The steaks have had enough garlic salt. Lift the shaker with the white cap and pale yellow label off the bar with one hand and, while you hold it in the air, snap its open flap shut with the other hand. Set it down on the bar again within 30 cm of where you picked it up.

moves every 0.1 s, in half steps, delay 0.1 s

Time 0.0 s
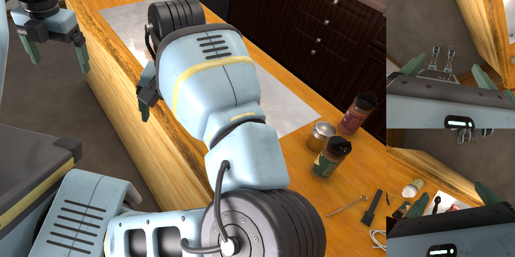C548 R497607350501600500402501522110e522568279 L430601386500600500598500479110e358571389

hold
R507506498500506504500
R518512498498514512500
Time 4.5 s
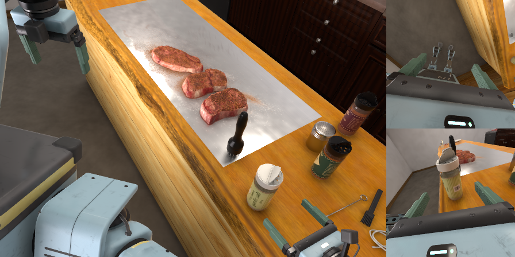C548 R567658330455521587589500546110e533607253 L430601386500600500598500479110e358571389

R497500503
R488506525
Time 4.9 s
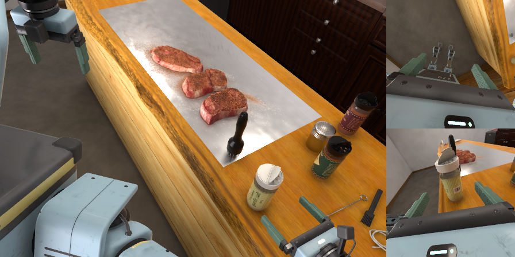C548 R565659334455521587589500546110e533607254 L430601386500600500598500479110e358571389

R464520576
R466518571
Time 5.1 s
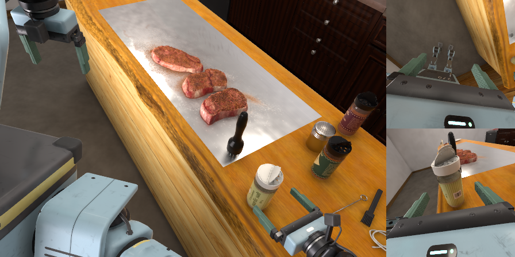C548 R561661342455521587589500546110e534607255 L430601386500600500598500479110e358571389

R471516559501500498460
R478512547501500498460
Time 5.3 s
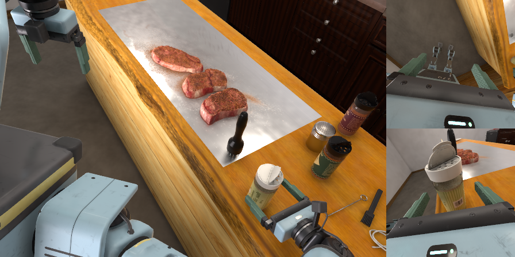C548 R558663349455521587589500546110e536609257 L430601386500600500598500479110e358571389

R485510533500500500460
R492506516500500500460
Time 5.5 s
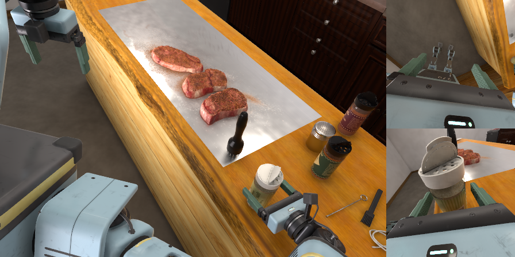C548 R555664354455521587589499546084e537610258 L430601386500600500598500479110e358571389

R496500505500500500460
R500498500500500500460
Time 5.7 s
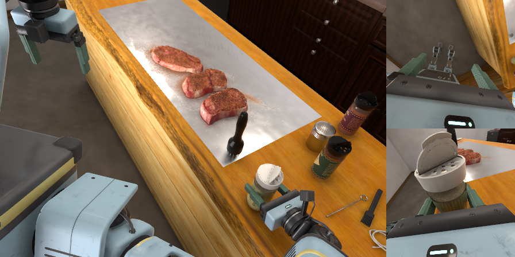C548 R555665355455521587589500546062e538611259 L430601386500600500598500479110e358571389

R500500500500500500490
R500500500500500500490
R500500500500500500490
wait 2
R500480500
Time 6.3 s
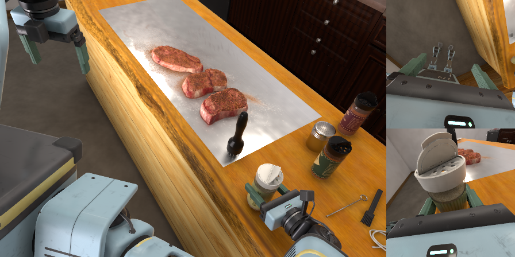C548 R555665355455521587589500546061e538611259 L430601386500600500598500479110e358571389

R500460500
R500442500
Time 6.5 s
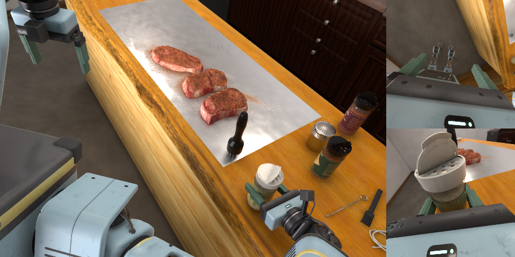C548 R555664355455521587589500546061e537610259 L430601387500600500598500479110e358571389

R500436500
R500442500
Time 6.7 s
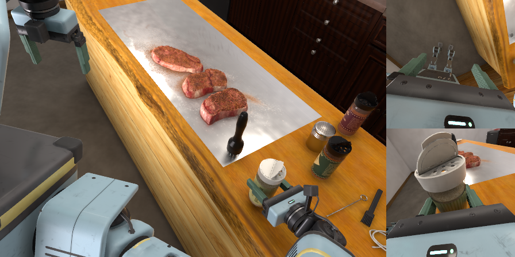C548 R555658355455521587589500546061e536608257 L430601386500600500598500479110e358571389

R500458500
R500478500
